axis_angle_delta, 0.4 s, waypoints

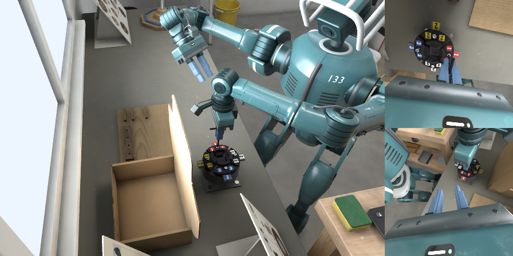R 337 -275 277, 0 71 -70, 100 0 0, 28. L 419 -138 159, 1 0 -100, -62 -79 0, 5. Base. Camera 985 250 878, -52 -47 -71, -68 74 2

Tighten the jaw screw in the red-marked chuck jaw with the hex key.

right position: 0.1 0.1 0.0; rotation: -0.01 0.30 -0.95 0.4
left position: 0.0 0.1 1.0; rotation: 0.03 0.00 1.00 7.2; gripper: 0.0
base: -0.1 0.0 0.0
